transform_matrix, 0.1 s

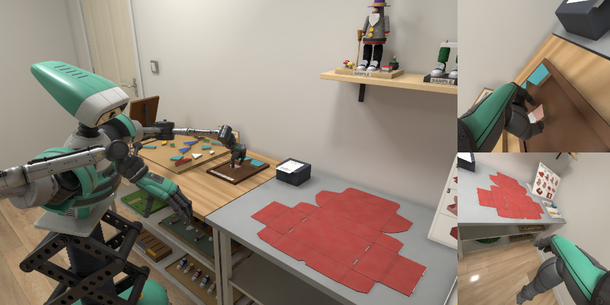R 404 -290 226, 0 0 -100, 100 0 0, 96, tips 15 -12 123, 21 106 124, 4 106 125, -13 107 122, -28 104 102. L 572 429 37, -17 14 -97, -66 -75 1, 22, tips 15 -21 124, 15 -73 125, 7 -43 74, -10 -41 65, -21 -39 59. Base. Camera 624 -1036 725, -6 92 -39, 100 5 -3
right matrix: 0.000 1.000 -0.001 0.404 1.000 0.000 0.000 -0.290 0.000 -0.001 -1.000 0.226; gripper: 0.096; thumb: 0.015 -0.012 0.123; index: 0.021 0.106 0.124; middle: 0.004 0.106 0.125; ring: -0.013 0.107 0.122; little: -0.028 0.104 0.102
left matrix: 0.731 -0.661 -0.171 0.572 -0.645 -0.751 0.143 0.429 -0.222 0.006 -0.975 0.037; gripper: 0.022; thumb: 0.015 -0.021 0.124; index: 0.015 -0.073 0.125; middle: 0.007 -0.043 0.074; ring: -0.010 -0.041 0.065; little: -0.021 -0.039 0.059
base: 0.000 0.000 0.000

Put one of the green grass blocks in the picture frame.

right matrix: 0.000 1.000 0.000 0.404 1.000 0.000 0.000 -0.290 0.000 0.000 -1.000 0.226
left matrix: 0.750 -0.641 -0.165 0.562 -0.627 -0.768 0.130 0.447 -0.210 0.007 -0.978 0.053; gripper: 0.023; thumb: 0.015 -0.020 0.124; middle: 0.006 -0.044 0.073; ring: -0.010 -0.041 0.066; little: -0.022 -0.039 0.059
